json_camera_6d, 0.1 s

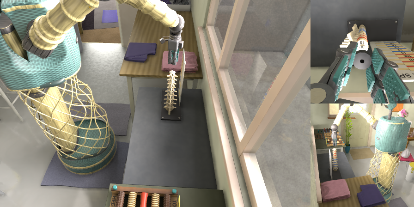R 109 -266 1226, -1 69 72, 36 -67 65, 27. Base. Camera 1171, 0 -69 -72
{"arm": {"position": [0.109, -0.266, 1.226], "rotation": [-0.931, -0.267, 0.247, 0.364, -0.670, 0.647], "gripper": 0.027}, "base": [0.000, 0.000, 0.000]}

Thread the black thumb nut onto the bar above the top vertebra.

{"arm": {"position": [0.109, -0.264, 1.230], "rotation": [-0.932, -0.267, 0.247, 0.363, -0.670, 0.647], "gripper": 0.025}, "base": [0.000, 0.000, 0.000]}
